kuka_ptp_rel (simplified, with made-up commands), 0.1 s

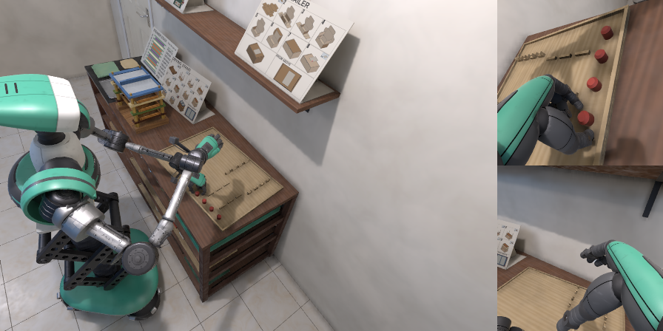R joints 64 51 -45 110 -100 47 -150, 530 -55 393, 11 64 -77, 84 36 41, 96, tips 15 -12 123, 21 106 124, 4 106 125, -13 107 122, -28 104 102. L joints 35 18 -49 88 25 -60 16, 514 -5 23, -1 -2 -100, -85 53 0, 22, tips 15 -21 124, 15 -72 125, 6 -43 74, -10 -40 66, -21 -39 60. Torso joints 299. Base. Camera 269 -864 1191, 36 59 -72, 91 -40 12

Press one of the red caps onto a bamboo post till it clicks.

L: GRIP(18.6)
L: SET_thumb({thumb_x 0.1, thumb_y -2.5, thumb_z 0.0})
L: SET_index({index_x 0.5, index_y 3.3, index_z -0.1})
